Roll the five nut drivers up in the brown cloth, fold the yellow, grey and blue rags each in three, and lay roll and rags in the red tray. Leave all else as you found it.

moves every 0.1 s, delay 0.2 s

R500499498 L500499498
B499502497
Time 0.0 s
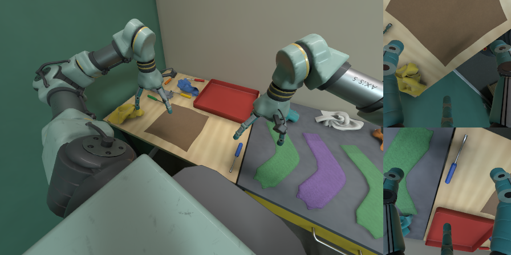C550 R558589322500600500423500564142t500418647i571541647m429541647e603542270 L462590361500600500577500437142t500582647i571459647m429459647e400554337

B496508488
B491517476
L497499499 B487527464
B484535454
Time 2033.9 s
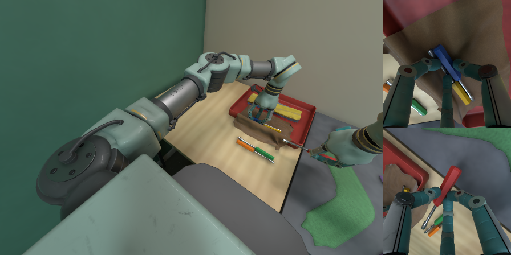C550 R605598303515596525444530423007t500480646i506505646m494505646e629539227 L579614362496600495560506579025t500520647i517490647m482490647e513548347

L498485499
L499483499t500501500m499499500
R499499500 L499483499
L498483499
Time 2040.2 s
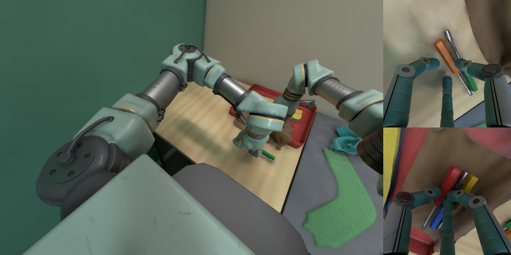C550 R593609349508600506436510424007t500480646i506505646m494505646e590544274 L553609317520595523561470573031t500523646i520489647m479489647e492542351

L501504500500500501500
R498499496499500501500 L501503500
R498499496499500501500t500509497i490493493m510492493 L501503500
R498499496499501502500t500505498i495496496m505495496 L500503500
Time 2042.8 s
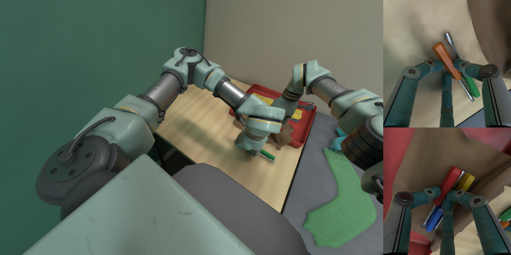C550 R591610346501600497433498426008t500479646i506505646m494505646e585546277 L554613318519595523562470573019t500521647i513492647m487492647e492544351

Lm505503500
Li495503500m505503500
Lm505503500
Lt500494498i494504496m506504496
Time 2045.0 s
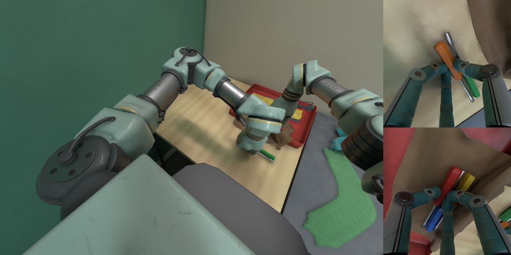C550 R590610346501600497433498426008t500479646i506505646m494505646e585546277 L554613318519595523562470573007t500519646i506495647m494495646e492544351

Rt500504499i502500499m498499499 L500496498
Rt500502500i508503500m492503500 L499493497
R500498498t500501501i510504501m490504501 L499491498
Rt500501500i510504501m489504501 L498489497
R500497498i507503501m491503501 L498489497
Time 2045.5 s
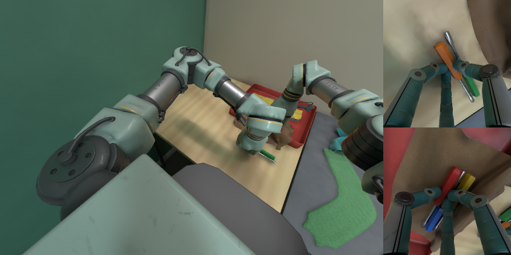C550 R590610346501600497433498426011t500480646i508506646m492507646e585546277 L554612318519595523562470573007t500519646i506495647m494494646e493544351

Ri503501500m493502500 L498491497
Rm496501500
Ri499500500m501500500
Rm503499500
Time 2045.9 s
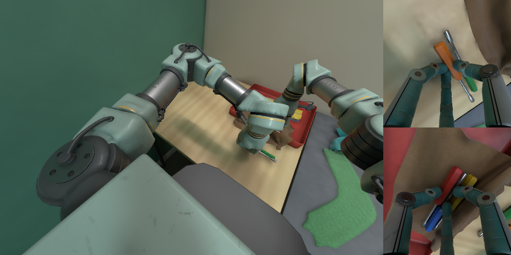C550 R591610347501600497433498426025t500481646i518510647m481510647e584546278 L553609317519595523562470573007t500519646i506495647m494494646e492542351

hold
Rt500495500i504502500m498502500
R499494497i504502500m497502500 L498495500
R500490497 L496492502
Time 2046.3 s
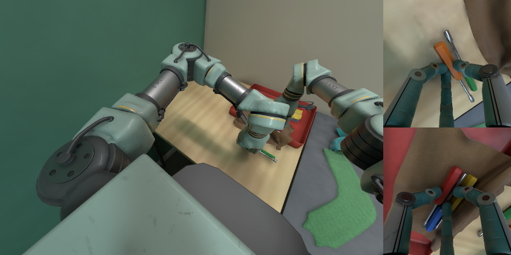C550 R591610347501600497433498426023t500481646i517510647m482510646e584546278 L553608317519595523562470573007t500519646i506495647m494494646e492541351

R500485497 L495488503
R500483497 L494487503
R500482497 L493486503
R500483497 L492487503
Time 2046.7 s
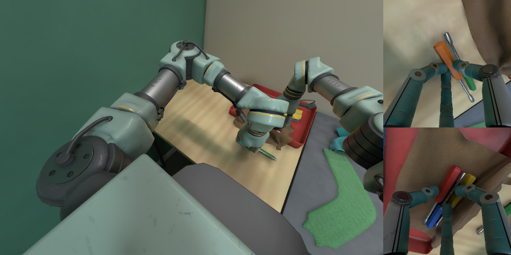C550 R591607346501600497433498426032t500476646i521512647m479512646e584544277 L552606318519595523562470573007t500519646i506495647m494494646e491540352

R500483497 L492487504
R499484496501500500500 L492487506
R498486492502500499500 L490488509
R496488488 L488489512
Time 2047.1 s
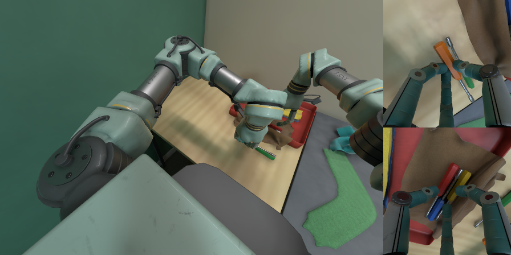C550 R591601346501600497433498426032t500476646i521512647m479512646e584540277 L550602319519595523562470573007t500519646i506495647m494494646e487537353

R493492482503500498500 L485492517
R490495478504500497500 L482493521
R488497475506501496500 L480495524
R488497476506501497500 L480494524499500501500
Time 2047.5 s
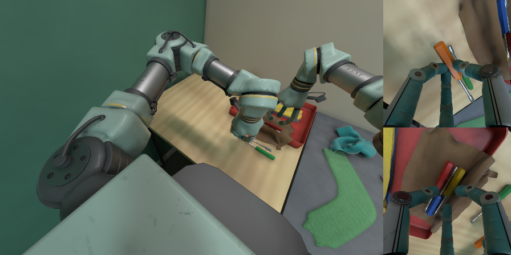C550 R590597344502600499433501426032t500476646i521512647m479512646e591537273 L546598324519595523562470573007t500519646i506495647m494494646e481535354

R488498476506501497500 L480495524
R488499476505500497500 L480494525
R488498475505500497500 L480495525
R488498475505500497500 L480495524
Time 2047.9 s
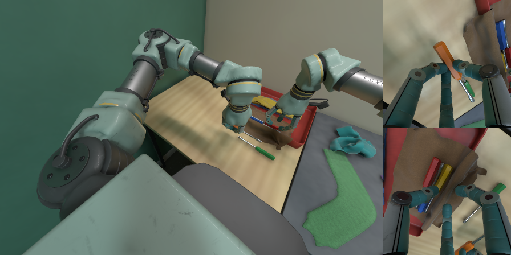C550 R586597336507600507432510427032t500476646i521512647m479512646e602535264 L539597333519596522562471573007t500519646i506495647m494494646e468535357

R488498476505500497500 L481495524500500501500
R487500476504500497500 L483495523
R486501477503500497500 L486496521
R486503478503501497500 L489498518499500501500
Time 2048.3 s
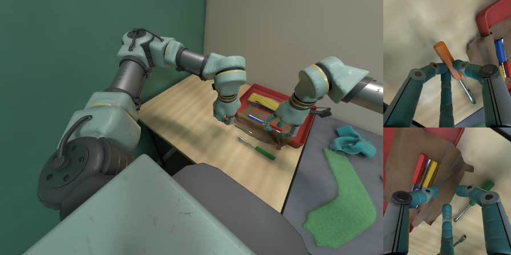C550 R582597327512598513433518428032t500476646i521512647m479512646e608534257 L532596342518596521562472573007t500519646i506495647m494494646e457535357

R484504480502500497500 L492498516
R484504481502500498500 L494498516
R484504481502500498500 L495498515
R484504480502500498500 L495498515499500501500
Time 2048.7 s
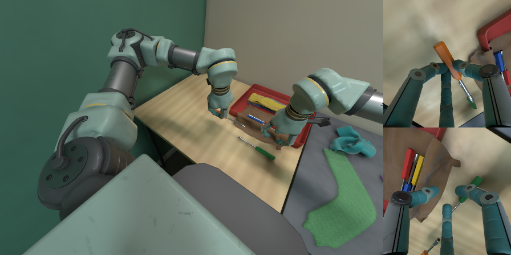C550 R577598320516597517433523429032t500476646i521512647m479512646e611534255 L527595350517596520562473574007t500519646i506495647m494494646e450535357

R484504480502500498500 L495498514
R484505481501500498500 L495498514
R486506484501500498500 L495499512
R490508488501500499500 L496499510
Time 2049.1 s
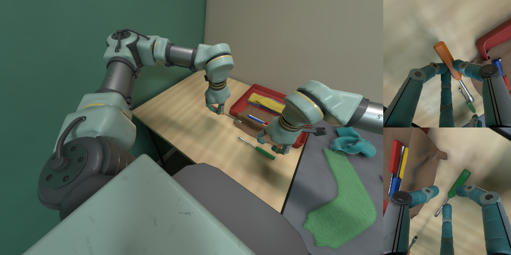C550 R571599314518596520434527430032t500476646i521512647m479512646e611535254 L526595356516597519563475574007t500519646i506495647m494494646e447535357

R495510493 L498499506500500501500
R499512497
R502511500
R502510501
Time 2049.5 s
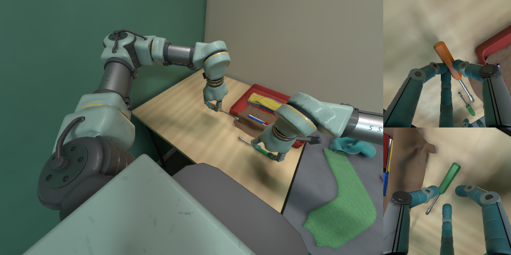C550 R567603309520596521434529430032t500476646i521512647m479512646e611536255 L524595360516597519563475574007t500519646i506495647m494494646e445536357

hold
R500502500
R500499499
hold
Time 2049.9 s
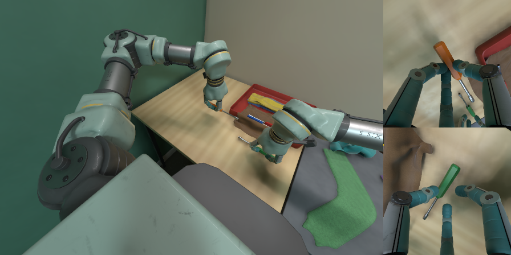C550 R567607310520596521434529430032t500476646i521512647m479512646e611539256 L524595360515597519563476574007t500519646i506495647m494494646e445536357

hold
L500498499
hold
R501498500
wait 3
